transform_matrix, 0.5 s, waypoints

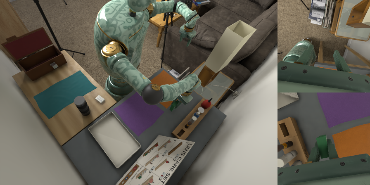R 498 -232 96, -13 -26 -96, -87 49 -1, 21. L 422 281 178, 5 9 -99, 89 -45 1, 60. Base. Camera 394 -741 935, -15 51 -85, 93 37 6
right matrix: -0.471 -0.872 -0.132 0.498 -0.834 0.489 -0.255 -0.232 0.287 -0.010 -0.958 0.096; gripper: 0.021
left matrix: 0.452 0.891 0.052 0.422 0.886 -0.455 0.090 0.281 0.104 0.005 -0.995 0.178; gripper: 0.060
base: 0.000 0.000 0.000

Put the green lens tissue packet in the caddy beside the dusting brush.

right matrix: -0.406 -0.906 -0.119 0.562 -0.866 0.423 -0.267 -0.346 0.292 -0.005 -0.956 0.111; gripper: 0.019
left matrix: 0.452 0.891 0.052 0.422 0.886 -0.455 0.092 0.281 0.105 0.005 -0.994 0.178
